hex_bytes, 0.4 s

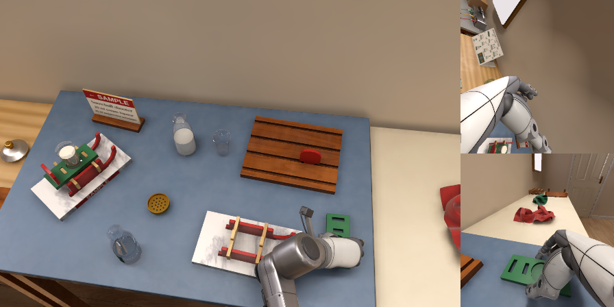R 226 979 385, 10 84 53, 98 2 -22, 36, tips 12 12 134, 17 80 135, 7 47 75, -11 44 67. L -684 342 453, 73 17 66, 67 -35 -65, 104, tips 9 10 133, 25 -112 135, 6 -113 135, -11 -113 131. Camera 996, -4 83 55, 100 5 0

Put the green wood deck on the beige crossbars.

8C96F062090180568ECC58008008008008008008008017DD80080F7D0801802808800800800000800800800800800800800800800800800800
